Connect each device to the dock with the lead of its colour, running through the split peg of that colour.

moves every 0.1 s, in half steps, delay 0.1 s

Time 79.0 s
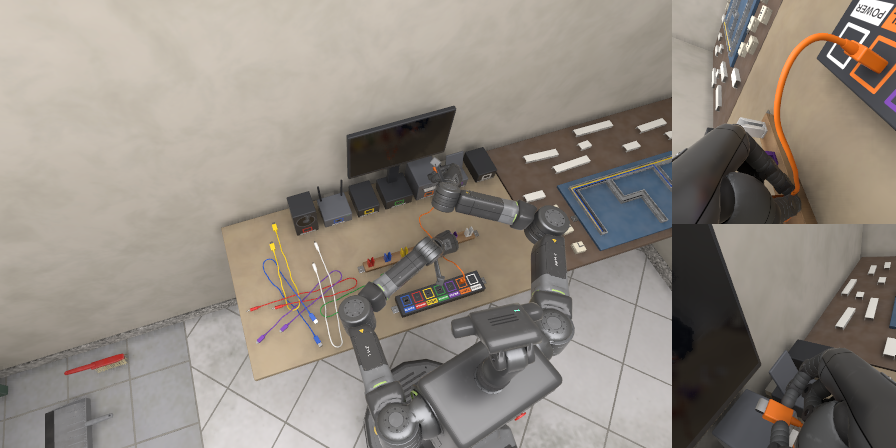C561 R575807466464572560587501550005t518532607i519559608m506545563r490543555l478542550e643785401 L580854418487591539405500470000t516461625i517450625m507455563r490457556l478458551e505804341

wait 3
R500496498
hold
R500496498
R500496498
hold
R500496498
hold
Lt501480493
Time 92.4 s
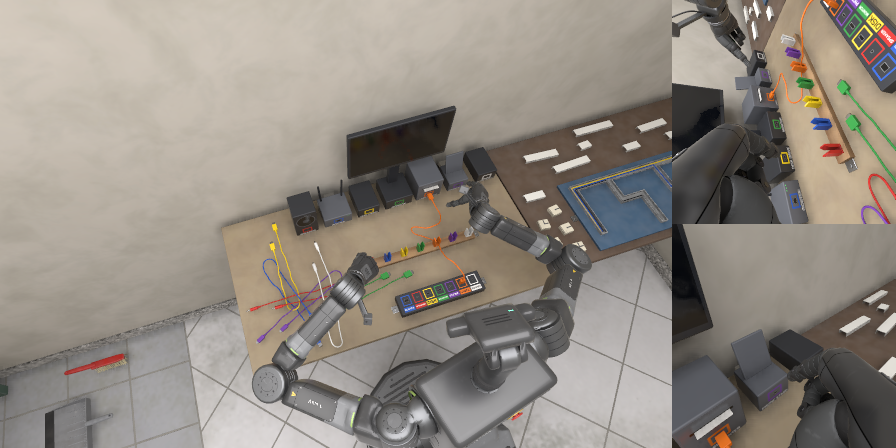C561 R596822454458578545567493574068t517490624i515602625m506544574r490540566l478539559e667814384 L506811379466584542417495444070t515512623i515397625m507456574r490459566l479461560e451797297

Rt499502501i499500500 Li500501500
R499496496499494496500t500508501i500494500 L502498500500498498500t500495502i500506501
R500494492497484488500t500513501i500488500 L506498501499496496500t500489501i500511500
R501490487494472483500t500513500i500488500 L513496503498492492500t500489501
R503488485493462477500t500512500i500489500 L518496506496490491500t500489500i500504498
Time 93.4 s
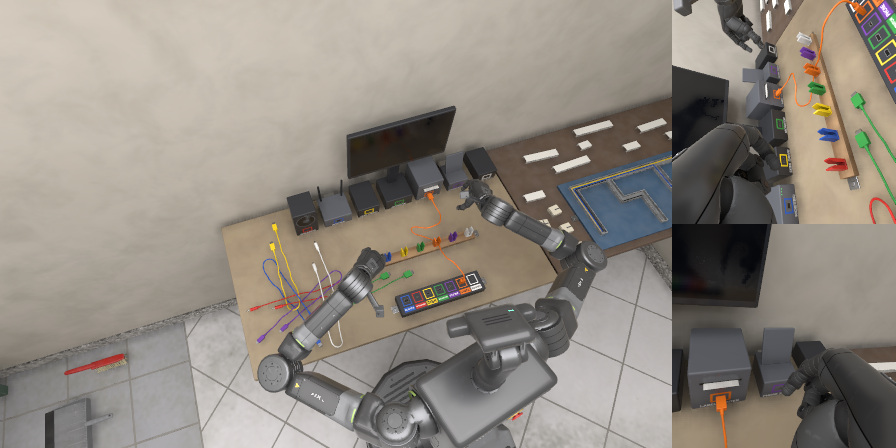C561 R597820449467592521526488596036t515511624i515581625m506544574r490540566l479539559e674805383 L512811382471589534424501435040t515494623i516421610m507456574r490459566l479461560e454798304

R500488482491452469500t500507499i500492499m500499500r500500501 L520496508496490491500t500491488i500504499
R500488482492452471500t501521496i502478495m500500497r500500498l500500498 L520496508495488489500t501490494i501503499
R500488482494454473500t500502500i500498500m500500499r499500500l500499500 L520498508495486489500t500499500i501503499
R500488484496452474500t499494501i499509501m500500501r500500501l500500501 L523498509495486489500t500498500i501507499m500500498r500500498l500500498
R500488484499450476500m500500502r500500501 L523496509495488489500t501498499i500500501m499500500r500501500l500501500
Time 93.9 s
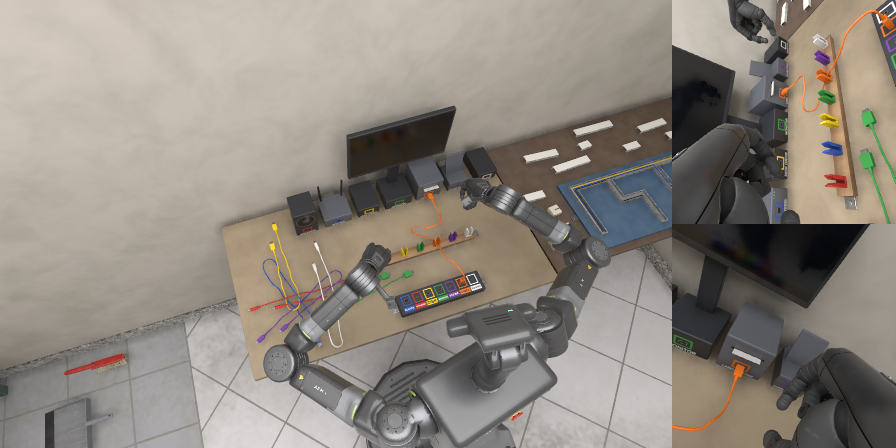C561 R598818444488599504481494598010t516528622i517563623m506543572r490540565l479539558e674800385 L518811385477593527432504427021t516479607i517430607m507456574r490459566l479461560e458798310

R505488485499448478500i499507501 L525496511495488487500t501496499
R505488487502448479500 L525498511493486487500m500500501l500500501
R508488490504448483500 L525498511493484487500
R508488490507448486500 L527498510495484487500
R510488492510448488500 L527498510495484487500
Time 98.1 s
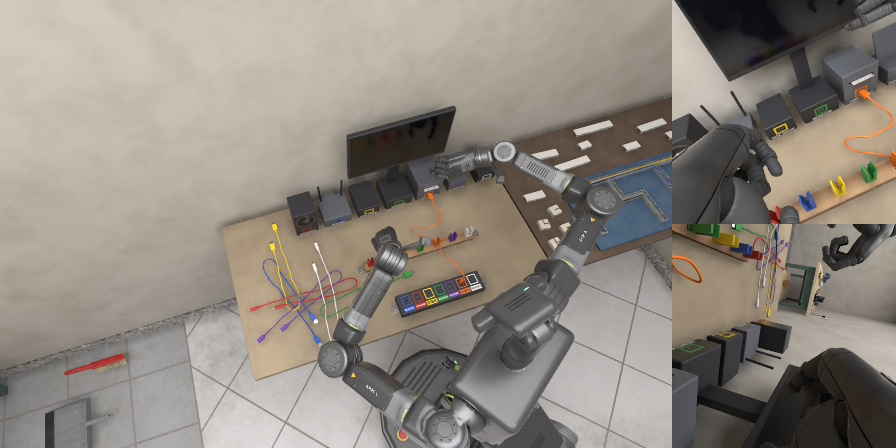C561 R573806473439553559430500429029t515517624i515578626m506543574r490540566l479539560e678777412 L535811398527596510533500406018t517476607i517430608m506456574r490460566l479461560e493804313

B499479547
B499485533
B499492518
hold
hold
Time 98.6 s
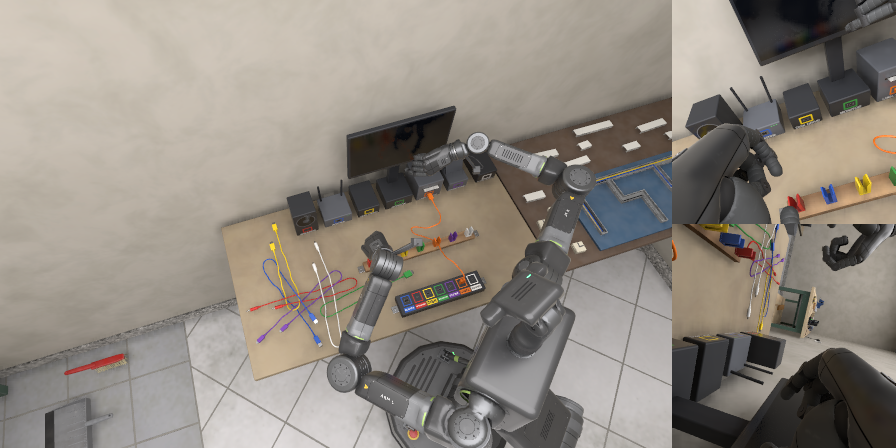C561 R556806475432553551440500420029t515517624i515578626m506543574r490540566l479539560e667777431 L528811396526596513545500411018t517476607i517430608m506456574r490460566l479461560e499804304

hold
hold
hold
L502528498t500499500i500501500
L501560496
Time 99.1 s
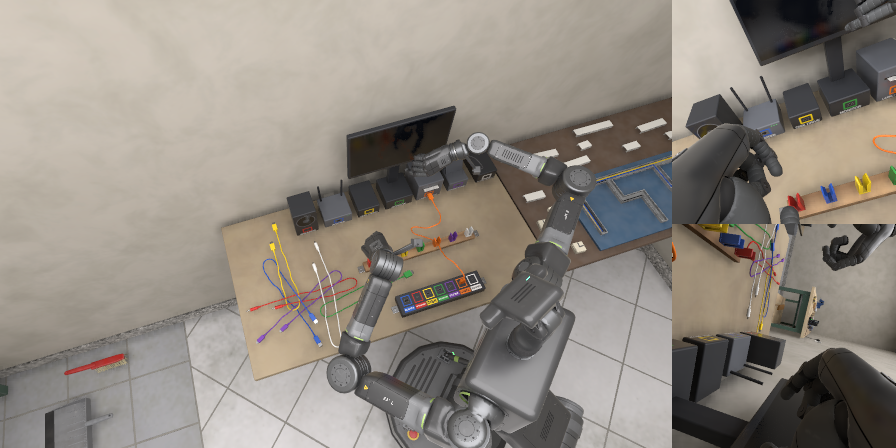C561 R556806475432553551440500420029t515517624i515578626m506543574r490540566l479539560e667777430 L528811396526596513545500411018t517476607i517430608m506456574r490460566l479461560e499804304

L503592495
L505610497
L505620497
L505616497500502502500
L505594497
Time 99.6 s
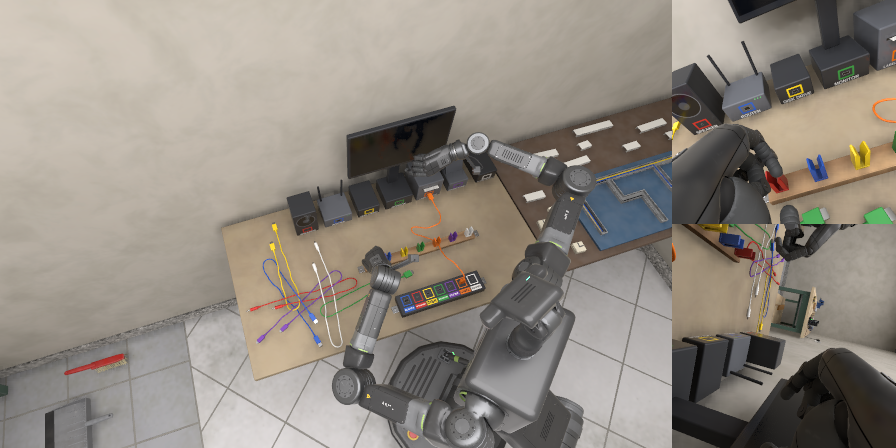C561 R556806475432553551440500420029t515517624i515578626m506543574r490540566l479539560e667777430 L529839395526596513545500411017t517476607i517431608m506456574r490460566l479461560e502819297

L503572497e511528485
L502536498
L500508498
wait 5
L499496496
hold
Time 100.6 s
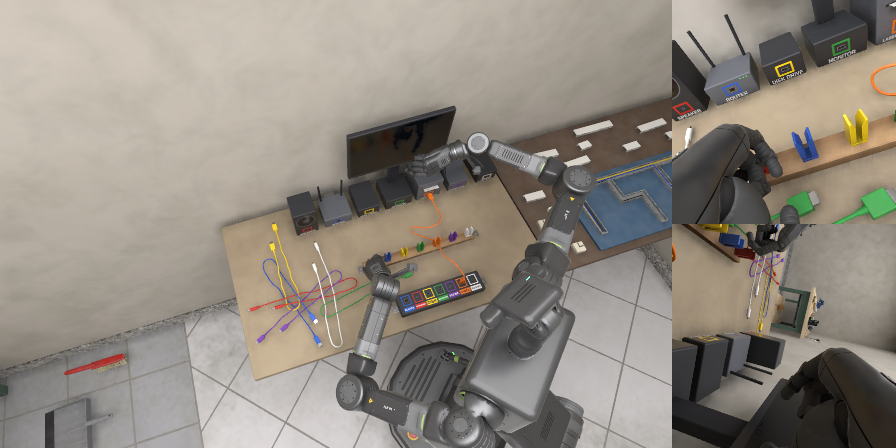C561 R556806475432553551440500420029t515517624i515578626m506543574r490540566l479539560e667777431 L530851395525596513544500410017t517476607i517431608m506456574r490460566l479461560e504826294

hold
hold
L483500489498498502500t500496500i500505500
L465504481497496503500
R499496496 L454512475497496505500t500496500
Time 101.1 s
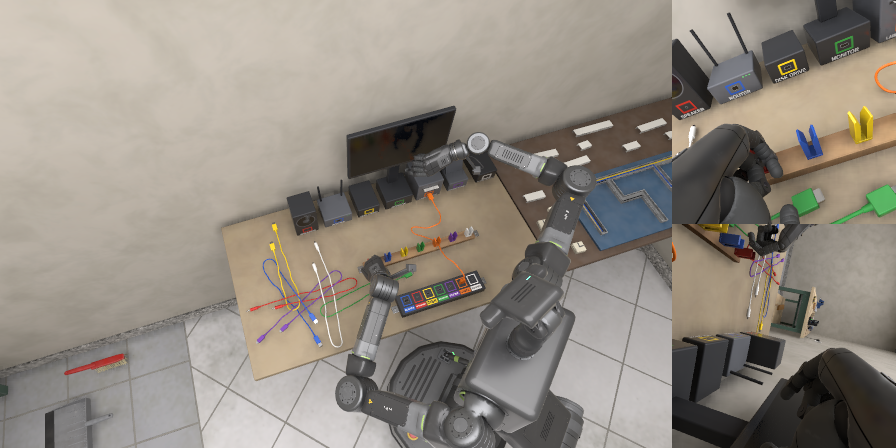C561 R556806475432553551440500420029t515517624i515578626m506543574r490540566l479539560e667777431 L527852394524596512545500411014t517474607i517433608m506456574r490460566l479461560e504825293

L454522475499496504500t500497500
L469534482i500501500
L490540492t500501499i501503499
L500540498t500501500i500501500
L500534500t500499499i500502499
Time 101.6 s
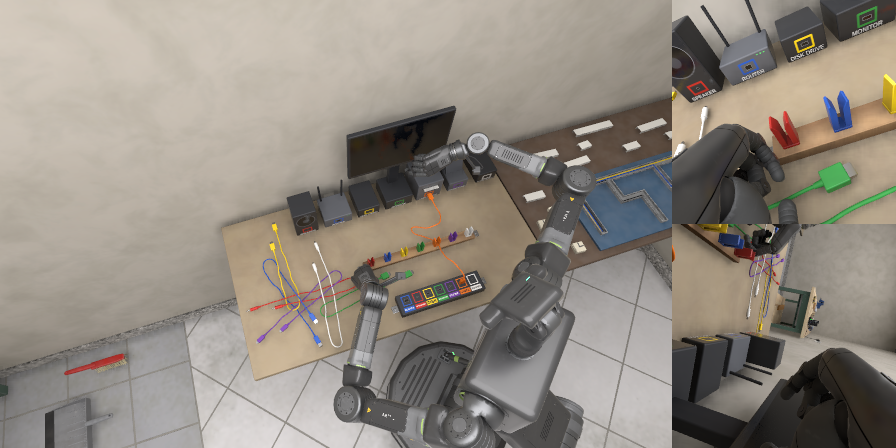C561 R556805475432553551440500420029t515517624i515578626m506543574r490540566l479539560e667777430 L520860390522597512547500412009t517471606i518437608m506456574r490460566l479461560e503827287

L502518500t500499500i499499500
Li500498500
L500504498498500500500
Li499497501
Lt501498500i500501501
Lt500495500i500503501
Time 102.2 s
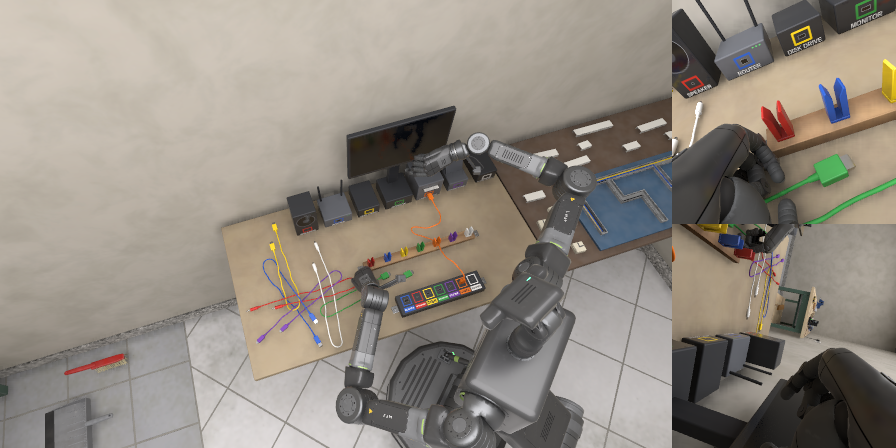C561 R556805475432553551440500420029t515517624i515578626m506543574r490540566l479539560e667777430 L520863390521597512547501412008t517470606i518438607m506456574r490460566l479461560e504829286

Li500504501
Lt500496500i501504500
Li500505500
Lt500498500i500505500
Lt500498500i500505500
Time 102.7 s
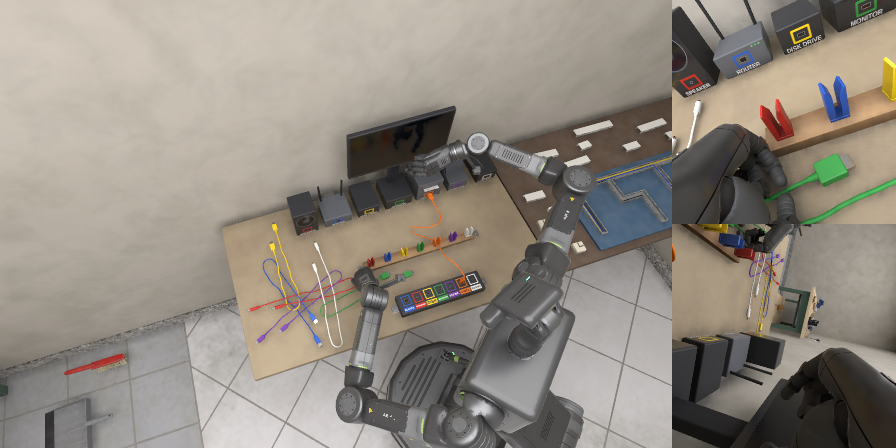C561 R556805475432553551440500420029t515517624i515578626m506543574r490540566l479539560e667777430 L520864390521597511547500412000t517465606i519443608m506456574r490460566l479461560e504829286

Lt500497500i501505500
Lt500497500i501505499
Lt500497500i501505499
Lt500496500
Lt500500499i500501499
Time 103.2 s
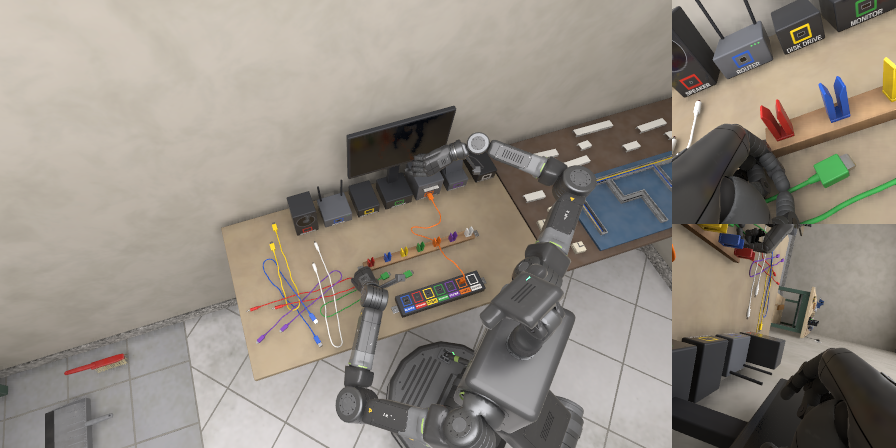C561 R556805475432553551440500420029t515517624i515578626m506543574r490540566l479539560e667777430 L520863390521597511547500412000t518463607i519449609m506456574r490460566l479461560e504829286

Lt500496498i500504497
Lt501493496i501507495m500500497r500500497l500500497
Lt501491495i502509494l501500497
Lm500500497r500500497
Lm500500497r500500497l501499498
Lm500500497r500500497l500500498
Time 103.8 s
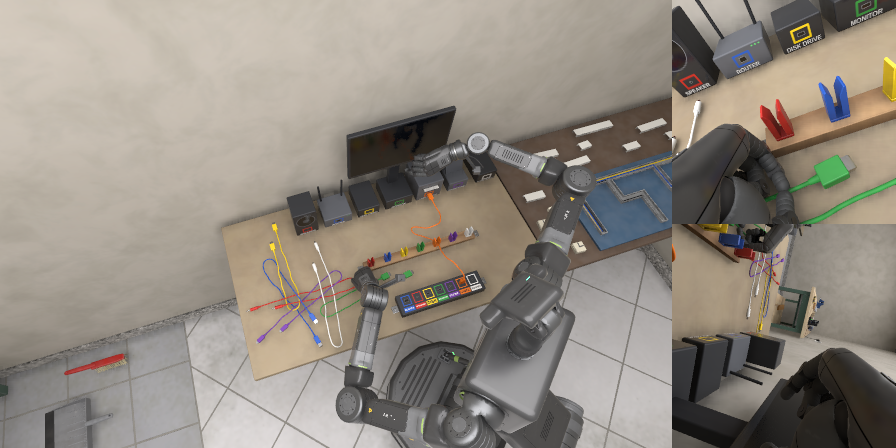C561 R556805475432553551440500420029t515517624i515578626m506543574r490540566l479539560e667777430 L520863390521597511547500412000t518462606i519449608m507456571r490460563l479461557e504829286

Lm500500497r500500497l500500498
Lm500500497r500500497l500500498
Lm500500497l500499498
Lm500500497r500499498l500499498
L497496497m500500497l500499498
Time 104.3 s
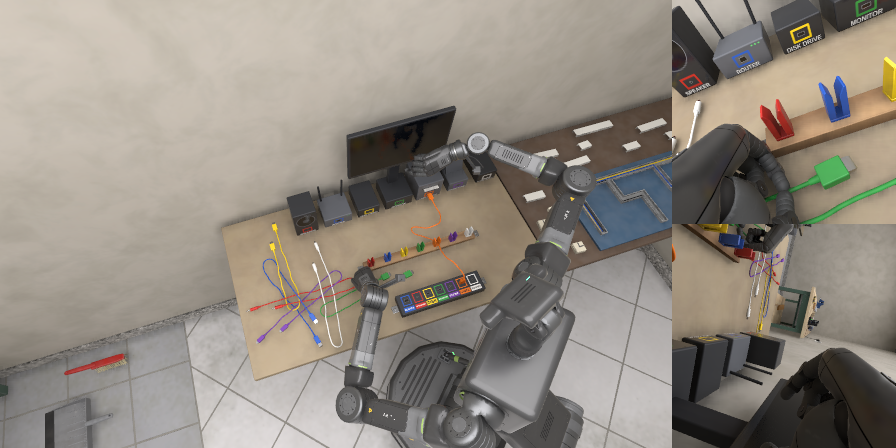C561 R556805475432553551440500420029t515517624i515578626m506543574r490540566l479539560e667777430 L520863390521597511547500412000t518462606i519449608m507456566r491460559l479460553e504829286

L482488492m500499498r499499499
L462480486t501492496i502507495m500499498r499499499l500499499
L447482481t500495498i501505497l500499499
L442490480t500496498m499500500r500498499
L444494479m500500501r500498500l500500501
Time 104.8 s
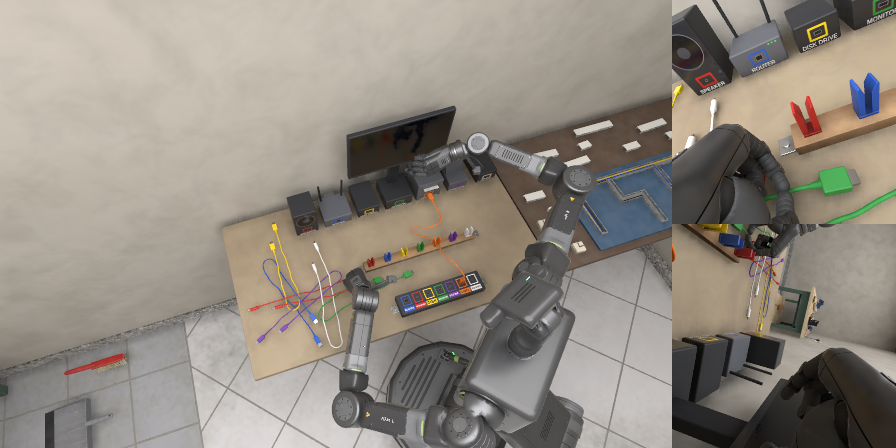C561 R556805475432553551440500420029t515517624i515578626m506543574r490540566l479539560e667777430 L511861387521597511547500412000t518462606i519449608m507455563r490459557l478458551e501827283

L449494481m500500502r500499501
L468496486e489486488
hold
hold
hold
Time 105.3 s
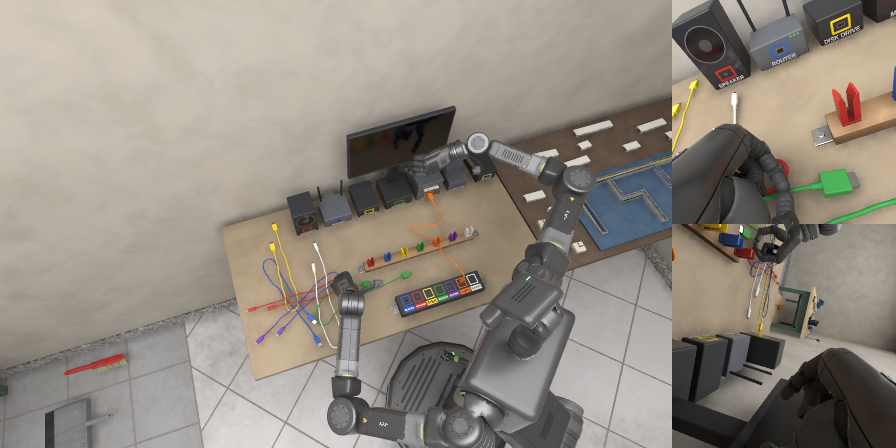C561 R556805475432553551440500420029t515517624i515578626m506543574r490540566l479539560e667777430 L502860385521597511547500412000t518463606i519449608m507455564r490458558l478458552e498824279

hold
hold
L502500498
hold
hold
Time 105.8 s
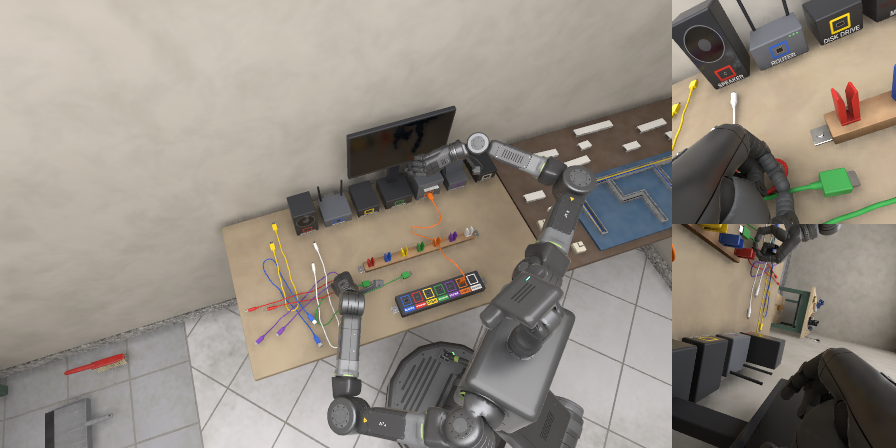C561 R556805475432553551440500420029t515517624i515578626m506543574r490540566l479539560e667777431 L503860385521597511547500412000t518463606i519449608m507455564r490458558l478458552e499824279

hold
L500500498t500497499i500502498m500501501r500500501l501501501
L500504498t500504500i500494499m500500502r500502503l500500501
Lt499511501i498485499m500501504r500501503l500501504
Lt500514501i498482500m500501508r500501506l501502506
Lr500501505l501502505
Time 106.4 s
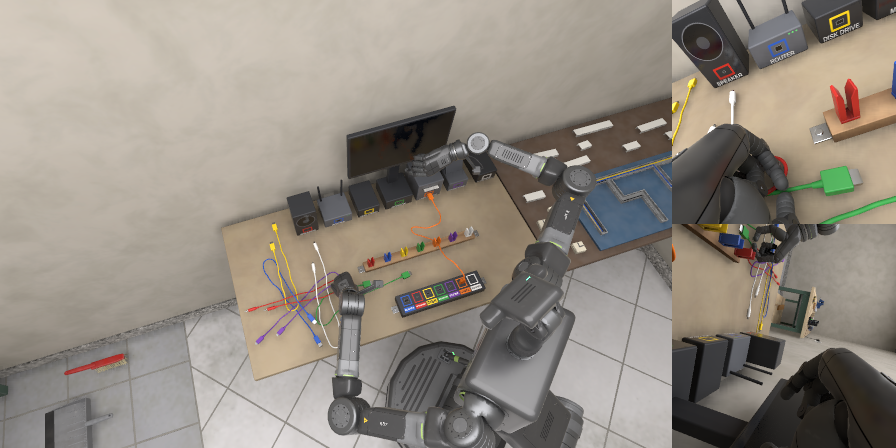C561 R556805475432553551440500420029t515517624i515578626m506543574r490540566l479539560e667777431 L503861385521597511547500412002t517466607i519443607m507456567r490459560l478459554e499824279

L502494500t500505499i499492500m500500505r500501504
L504482499r500500502l500500501
L510470500502504498500l500500501
L528476506505512493500i500501500
L545488511505516487500
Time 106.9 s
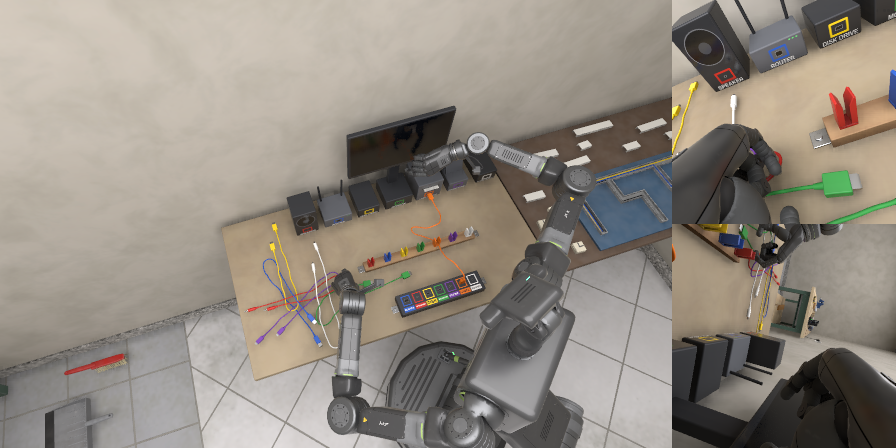C561 R556805475432553551440500420029t515517624i515578626m506543574r490540566l479539560e667777430 L503858385522597511546500411019t517476606i517428608m507457574r490460566l479461559e498823279

L545496511505516487500
L532498507504512491500
L517498504503508495500
hold
hold
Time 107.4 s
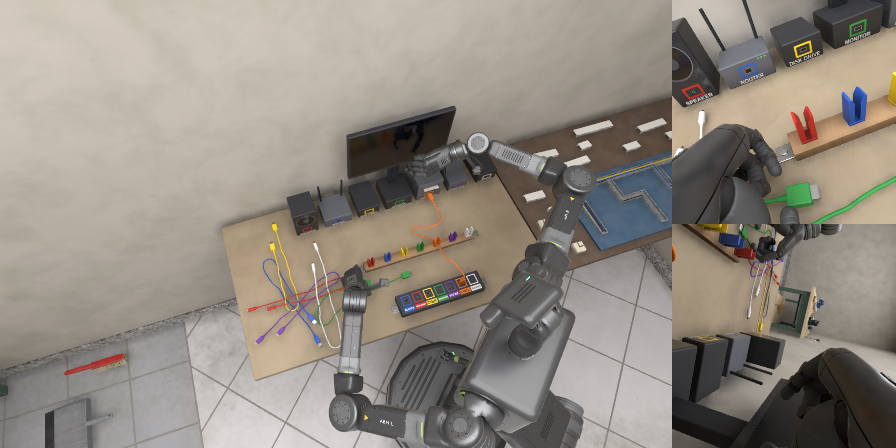C561 R556805475432553551440500420029t515517624i515578626m506543574r490540566l479539560e667777430 L513857388532594512535500406018t517476606i517430608m507456574r490460566l479461560e500825281

hold
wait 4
L502502498500506500500
L502506500502514500500
L502512502502522498500
L505516503502524498500
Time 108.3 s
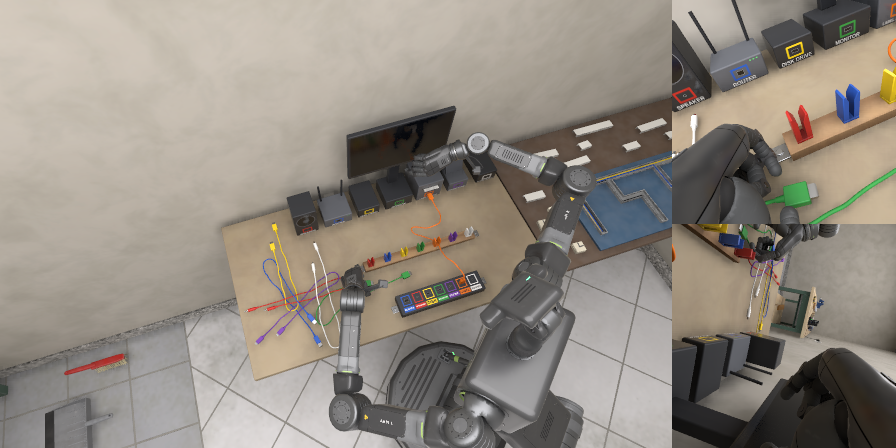C561 R556805475432553551440500420029t515517624i515578626m506543574r490540566l479539560e667777430 L513858388533594510528500404018t517476606i517430608m507456574r490460566l479461560e500825281

L504522501500516500500
L502524498500508500500
L501516496
hold
hold
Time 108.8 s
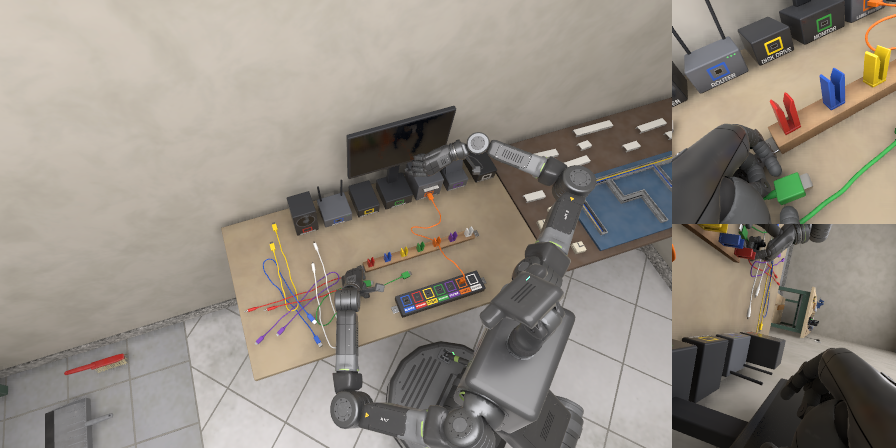C561 R556805475432553551440500420029t515517624i515578626m506543574r490540566l479539560e667777430 L514863388535594506518500402018t517476606i517430608m507456574r490460566l479461560e501826283

L500500498
Lt500498500i500503500
Lt500495500i500505500
L500500498
Li500505500
Li501505500
Lt500498500i501505500
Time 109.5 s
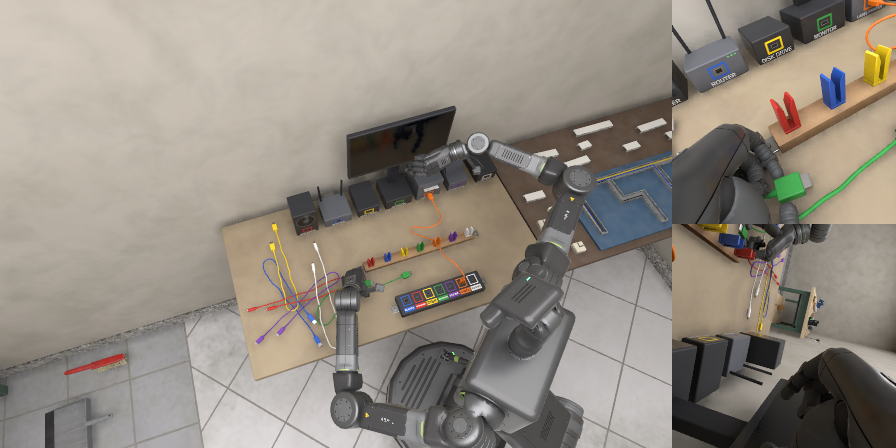C561 R556805475432553551440500420029t515517624i515578626m506543574r490540566l479539560e667777430 L514863388535594506518500402012t517473606i517435608m507456574r490460566l479461560e501826283

Lt500497500i501505500
Lt500499500i500501500
Lt500494498i501506497m500500499r500500499l500500499
Lt501488495i502512494m500500497r500500497l501500497
L502496498t501484493i503516491
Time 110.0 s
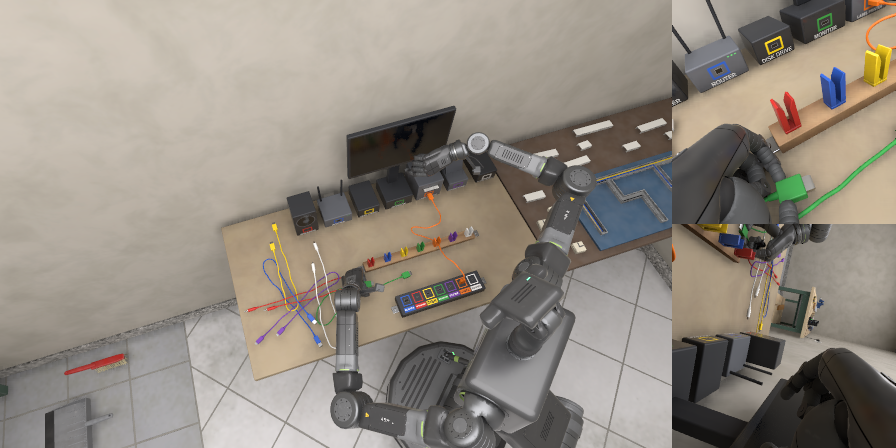C561 R556805475432553551440500420029t515517624i515578626m506543574r490540566l479539560e667777431 L514863388534594506518500402008t518471606i518439608m507456573r490460565l478461559e501826283

L502474498t501484493m500500497r500500497l501499497
L500444498m500500497r500500497l501500497
R499496496 L495410497505494497500t501484492m500500497l500500498
R498496492 L490390492511484494500m500500497r500500497l500500498e476466485
R495496487 L481386486518474490500
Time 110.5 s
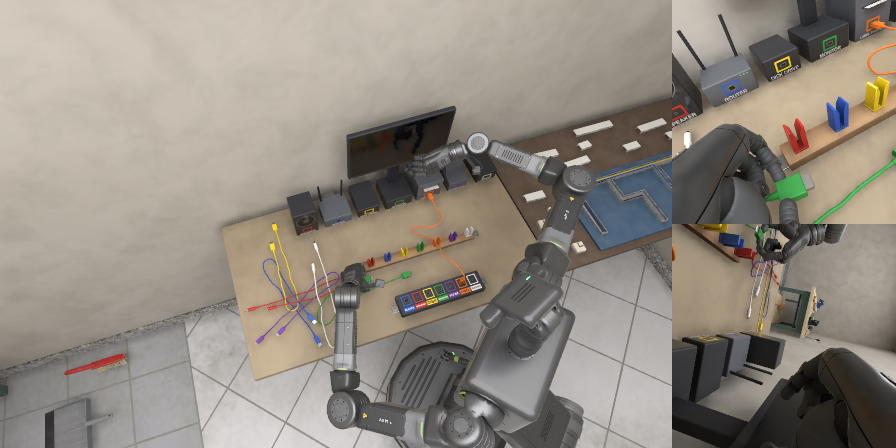C561 R556805475432553551440500420029t515517624i515578626m506543574r490540566l479539560e667777431 L513850388536593510521502402008t518470607i518438609m507456568r490460561l479461555e498822283

R492498483 L473394479526464486500m500500497r500499497l500499498
R492498483 L471406478530458485500
R492498483 L471410478530456485500m500500497r500499498l500499498
R492496483 L473410479529456483500
R490496484 L473412481531456483500
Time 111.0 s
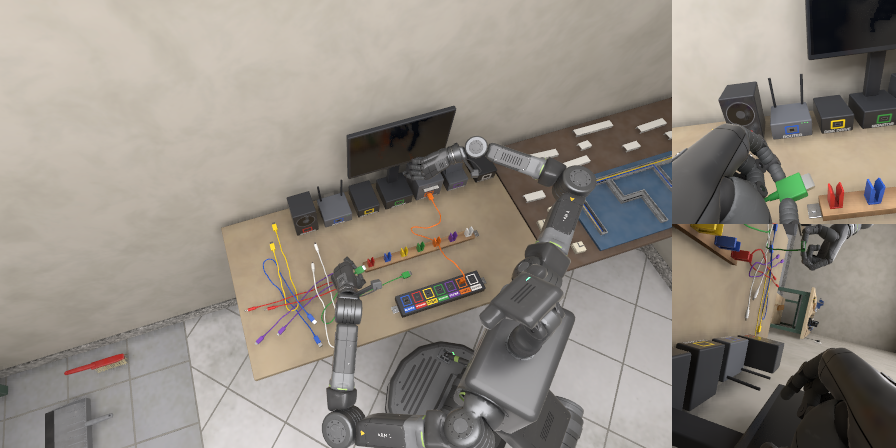C561 R554805471432553551440500420029t515517624i515578626m506543574r490540566l479539560e667777430 L506823385537582544555519419008t518470607i518438609m507456564r490459557l479459552e495820272

R490498484 L473414481531456485500i503517490m500499499r499499499l500499499
R492498483 L473414481529456483500
R492498481 L473412481529456483500
R489496478 L473408481531456483500
R486496474500502500500 L476408483530456485500e507504539
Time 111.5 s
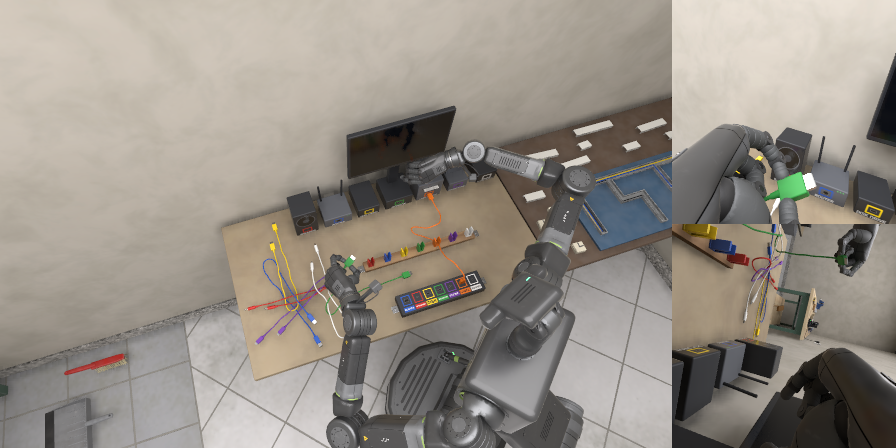C561 R551806467432553551440500420029t515517624i515578626m506543574r490540566l479539560e666777431 L498799381523560576585526454007t518469607i522439609m507455563r490458556l478458551e498825270

R485496469 L476402483530456485500e503494553
R481498461502502500500 L476396483530456485500e502484565
R478498456500504500500 L476394483529456483500e503472577
R477496450500504500500 L476390485529456483500e492450577
R473496444500504500500 L477386487530456485500e472412557
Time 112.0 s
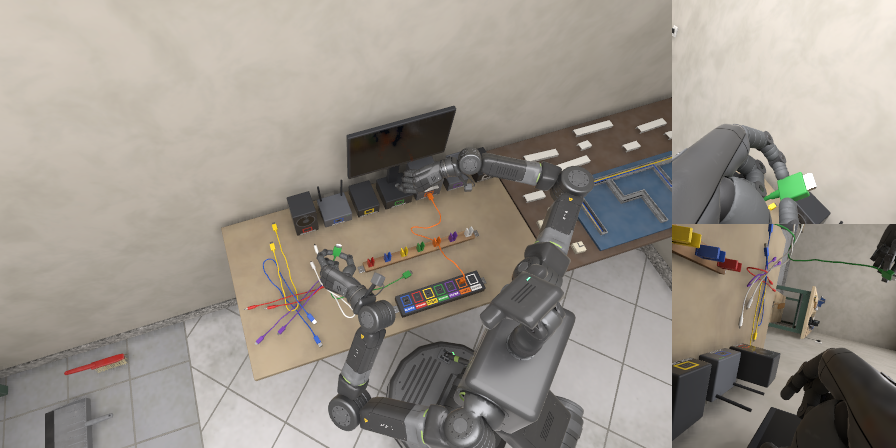C561 R546805458434553553438500422029t515517624i515578626m506543574r490540566l479539560e666779431 L490771378495535593598519498007t518469607i522439609m507455563r490458556l478458551e499823285

R472498439500506500500 L479382488528458486500t502485492r500499499e459376538
R469496435500506500500 L479380486528460486500e466364532
R468496431500506500500 L479382486526460486500e477360527
R469498433500508500500 L481390490524464489500e493376532
R475496444 L486408491521472491500e508412535
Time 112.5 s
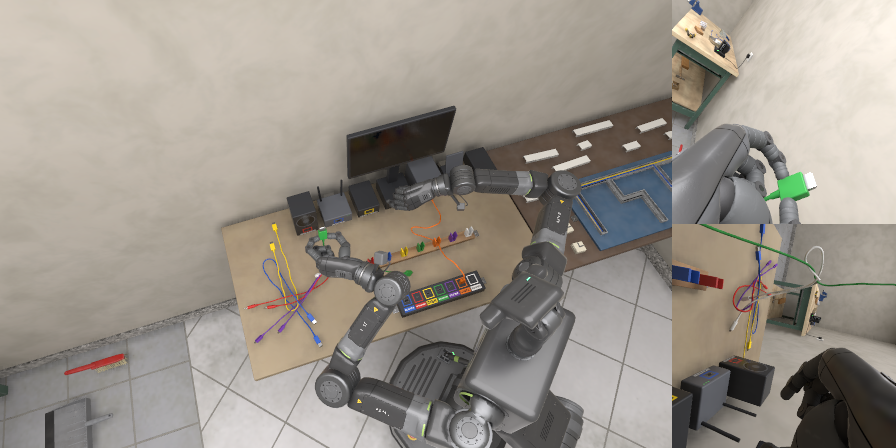C561 R538805442437553556434500425029t515517624i515578626m506543574r490540566l479539560e661787433 L483740375462515591593502538007t518469607i522439609m507455563r490457556l478458551e492792296

R482496457500504502500 L490432492515480493500e514444534
R491496475 L494460493507488496500e511468520
R498498490500502500500 Lt503485492e504490507
hold
hold
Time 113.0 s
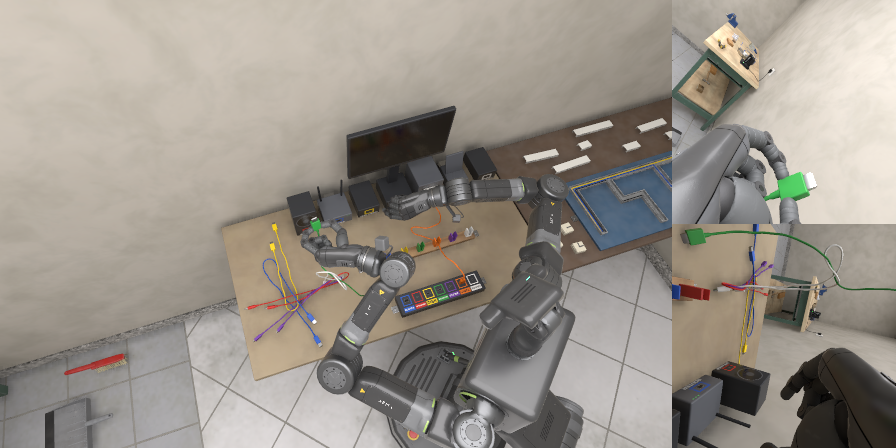C561 R535805435438553558431500427029t515517624i515578626m506543574r490540566l479539560e655794435 L480728374451509587587494549007t519469607i522439609m507455563r490457556l478458551e494778302

hold
hold
hold
hold
hold
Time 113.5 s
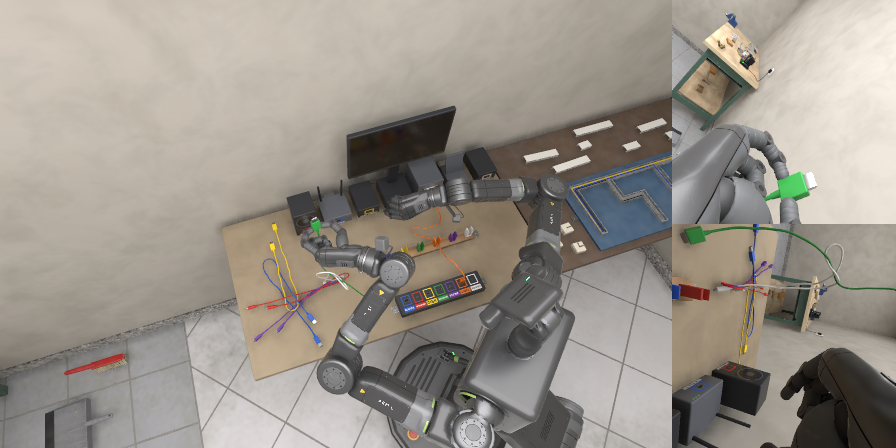C561 R535805435438553558431500427029t515517624i515578626m506543574r490540566l479539560e655795435 L480728375451509587587494549007t519469607i522439609m507455563r490457556l478458551e493779302

L501486516500510498500
L502474538497522497500e503476503
R502496500 L504466548495528497500e501456494
L504460544495526497500t504484492e499446486
L503454530497520497500e505448497
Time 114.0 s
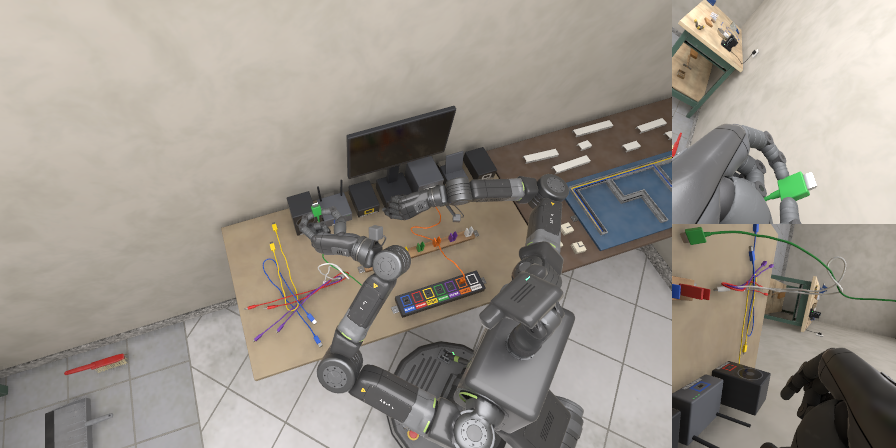C561 R535805435438553558431500427029t515517624i515578626m506543574r490540566l479539560e655794435 L481723383465512593593493536007t519469607i522439609m507455563r490457556l478458551e494774302

L502450518498512498500e509458504
R499498496 L501446506498506500500e512460508
L502446500
L501446496
L501444494
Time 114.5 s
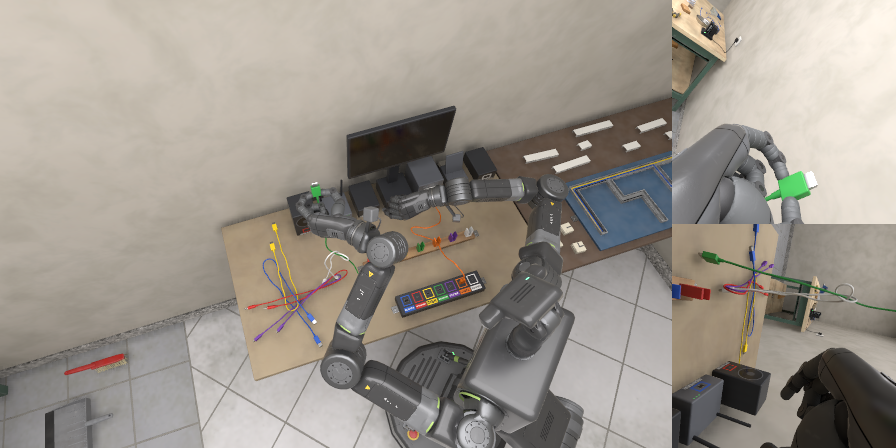C561 R535805435438553558431500427029t515517624i515578626m506543574r490540566l479539560e655795435 L482711388473514595596493529008t520470607i522439609m507455563r490457556l478458551e496762302

L501442496
L501436496
L501416496e532436505
L503394495e549416510
L503382495e563404507
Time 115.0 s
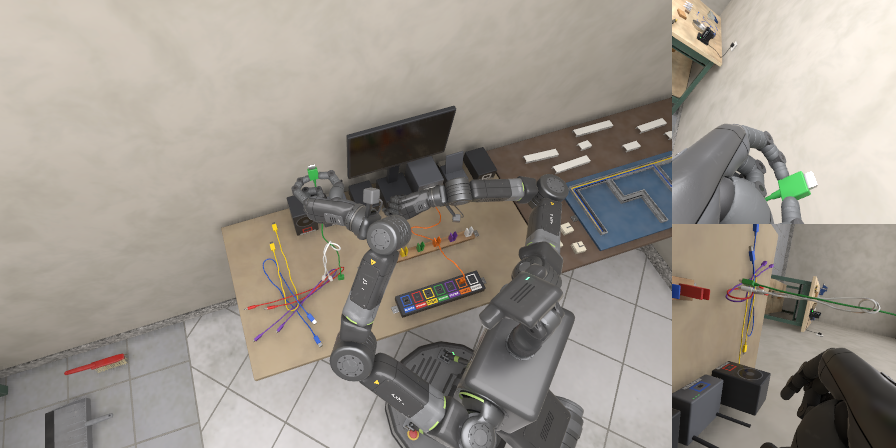C561 R535805435438553558431500427029t515517624i515578626m506543574r490540566l479539560e655794435 L481692388473514595596493529008t521470607i522439609m507455563r490457556l478458551e502750305

L503388497e573400498
L503402495e574408490
L500428492e565428490
L498460492e539462493
hold
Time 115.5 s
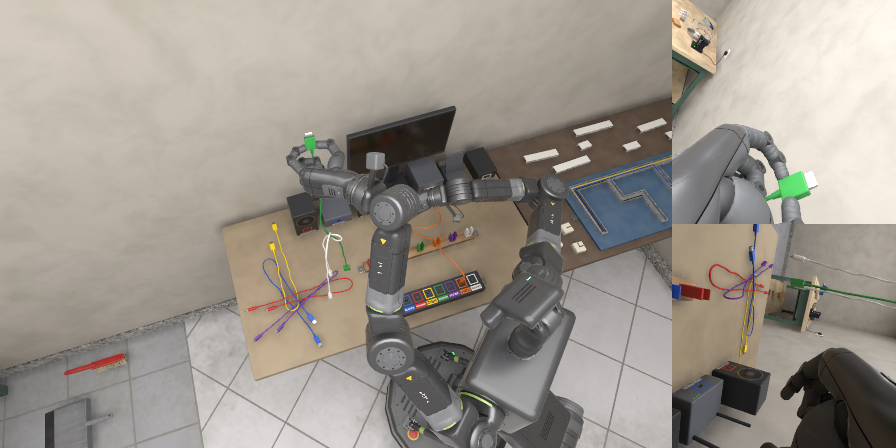C561 R535805435438553558431500427029t515517624i515578626m506543574r490540566l479539560e655794435 L482668387473514595596493529008t521470607i522439609m507455563r490457556l478458551e520726304

L497498497
hold
hold
hold
hold
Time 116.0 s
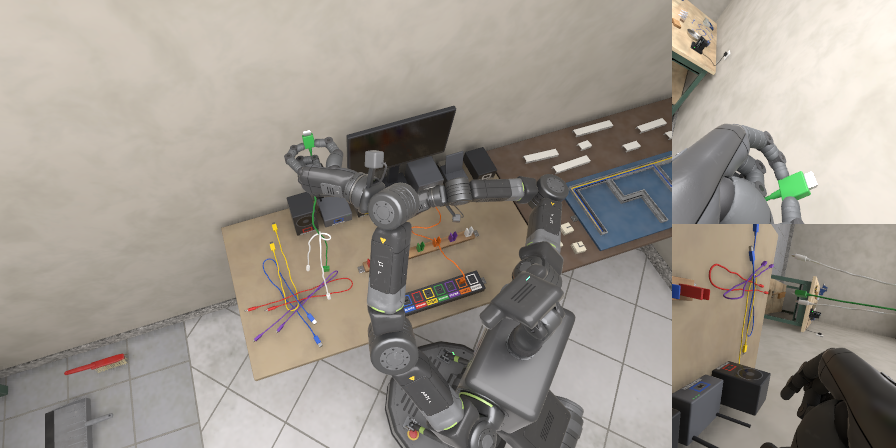C561 R535805435438553558431500427029t515517624i515578626m506543574r490540566l479539560e655794435 L481668387472514595596493529008t521470607i522439609m507455563r490457556l478458551e521724303

L503498495
L503496495
hold
hold
hold
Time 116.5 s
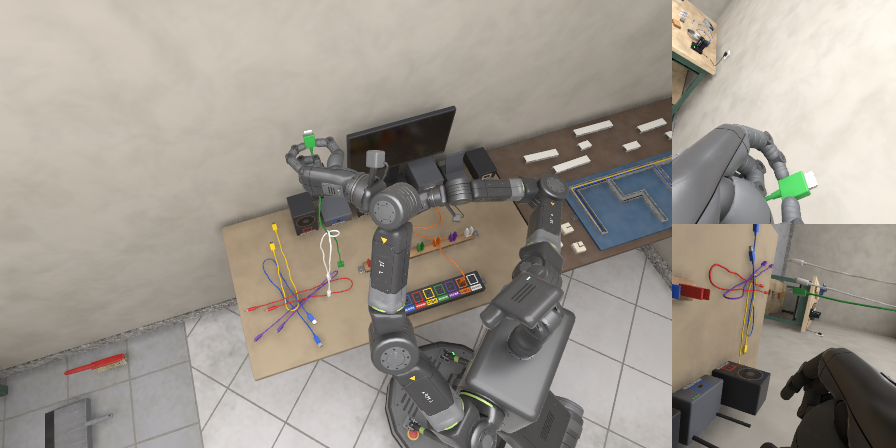C561 R535805435438553558431500427029t515517624i515578626m506543574r490540566l479539560e655794435 L482667387472514595596493529008t521470607i522439609m507455563r490457556l478458551e522724303

hold
hold
hold
Lt504484492i500517489
hold
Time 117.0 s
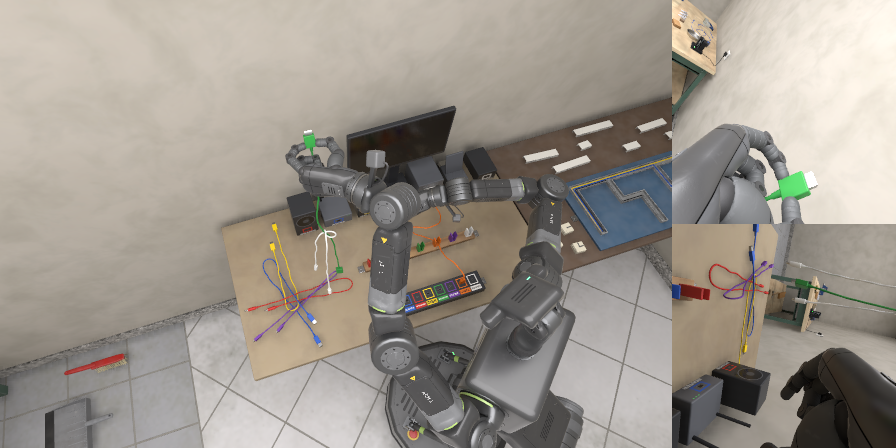C561 R535805435438553558431500427029t515517624i515578626m506543574r490540566l479539560e655794435 L482667387472514595596493529008t521470607i522439609m507455563r490457556l478458551e522724303

hold
Lt501484492i503515492
hold
hold
hold
